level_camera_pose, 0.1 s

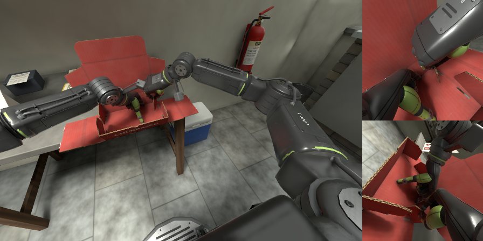R -118 365 498, -13 90 42, -99 -10 -9, 0, tips 14 43 122, 16 54 125, 6 45 63, -10 43 56, -22 41 51. L -174 411 457, 26 96 5, 15 1 -99, 65, tips 15 9 124, 16 -99 125, 6 -44 74, -10 -40 66, -21 -39 60. Base. Camera 426, 0 72 70, 100 0 0
R471591374487590542401490491000t500500500i500500500m500500500r500500500l500500500 L456603364526596505515501401065t500500500i500500500m500500500r500500500l500500500 B500500500

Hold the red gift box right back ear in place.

R470592375488590541401491491000t507526486i507468481 L456602363526597503515499401046t500488503i499511502m500500499
